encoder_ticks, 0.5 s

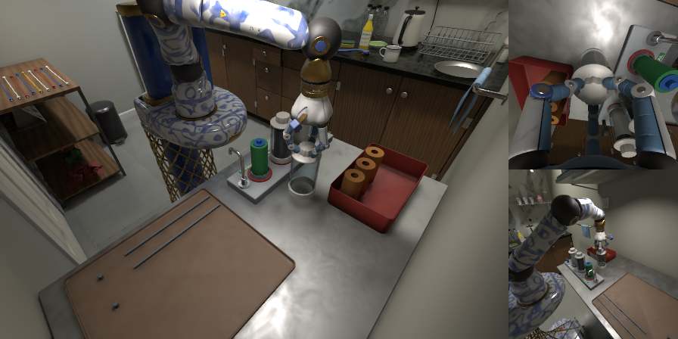R joints 43 48 68 90 -46 74 -130, 558 -5 197, 0 1 -100, -95 31 0, 35, tips 0 -25 145, 22 12 145, -22 13 146. Torso joints 579. Base. Camera 818 -453 582, -53 52 -67, 73 69 -4
2536,2599,2824,3066,1528,2890,569,35,0,-25,145,22,12,145,-22,13,146,579,0,0,2048

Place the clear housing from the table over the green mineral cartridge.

2621,2509,2956,3025,1599,3031,391,19,0,2,130,-12,-6,122,12,-7,121,577,0,0,2048
